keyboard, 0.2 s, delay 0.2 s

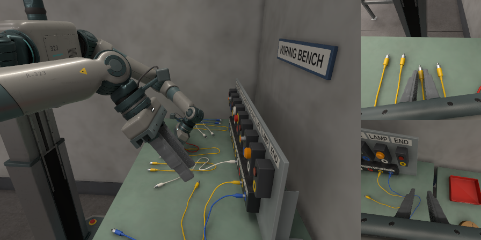R 6 286 407, 57 82 -6, -11 0 -99, 34. L -98 589 959, -59 81 -6, -11 0 99, 17. Base. Camera 607, -1 38 92, 100 3 0

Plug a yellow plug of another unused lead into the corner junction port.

L> d1 r12 x16
